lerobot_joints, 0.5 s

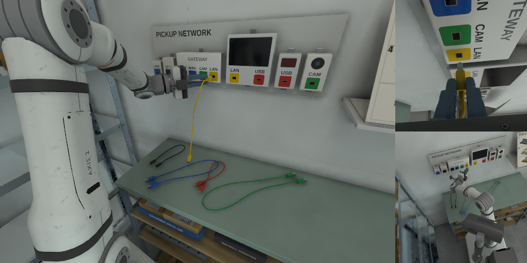R joints -31 12 112 78 -73 36, 619 94 390, 79 -62 0, 0 0 100, 12. Torso joints 470. Base. Camera 44 -264 549, 72 50 -49, 55 -83 -4
{"j1.pos": -31.2, "j2.pos": 11.9, "j3.pos": 111.8, "j4.pos": 78.1, "j5.pos": -73.1, "j6.pos": 35.7, "grip.pos": 11, "t1.pos": 470.0, "forward.pos": 0.0, "left.pos": 0.0, "turn_left.pos": 0.0}

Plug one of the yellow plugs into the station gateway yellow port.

{"j1.pos": -29.6, "j2.pos": 14.6, "j3.pos": 108.4, "j4.pos": 76.9, "j5.pos": -71.5, "j6.pos": 34.9, "grip.pos": 0, "t1.pos": 470.0, "forward.pos": 0.0, "left.pos": 0.0, "turn_left.pos": 0.0}
